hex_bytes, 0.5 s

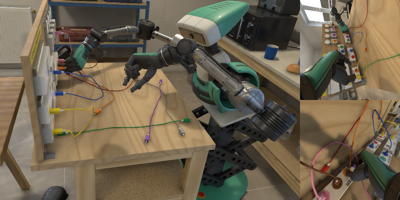R -352 510 1121, -90 44 -4, 24 41 -88, 0, tips 14 36 124, 16 57 126, 6 44 64, -10 41 57, -22 41 51. L -31 389 765, -58 71 -41, 58 0 -82, 18, tips 15 -23 124, 15 -70 125, 6 -43 74, -10 -40 66, -21 -39 59. Base. Camera 569, 4 50 87, 100 -9 0

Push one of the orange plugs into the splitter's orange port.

7F57F2837800800800FFF7F880C8048037EF7F08008008007F480E7F3800800800800800800800800800CF6800800800800800800800800800800800800800800800800800800
